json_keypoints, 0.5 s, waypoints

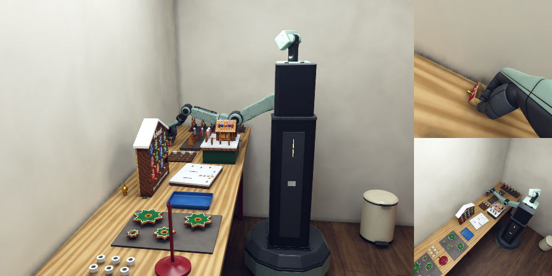R 140 816 889, 0 0 -100, 27 96 0, 0, tips 19 48 148, 22 65 150, 8 52 83, -13 48 74. Base. Camera -2274 249 1611, 95 12 -28, 12 -99 -2
{"arm": {"points": [140.6, 815.5, 1008.7, 137.5, 806.2, 888.7, 142.8, 825.5, 888.8], "thumb": [19.3, 48.5, 148.0], "index": [22.1, 64.8, 149.8], "middle": [8.0, 52.5, 83.3], "ring": [-13.3, 48.4, 74.4]}, "base": [0.0, 0.0, 0.000]}

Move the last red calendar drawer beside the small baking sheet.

{"arm": {"points": [140.6, 815.9, 1027.4, 137.5, 806.4, 907.4, 142.8, 825.9, 907.4], "thumb": [20.7, 62.0, 143.1], "index": [24.2, 51.6, 144.9], "middle": [8.1, 52.5, 77.9], "ring": [-13.3, 49.5, 70.0]}, "base": [-0.1, 0.0, 0.000]}
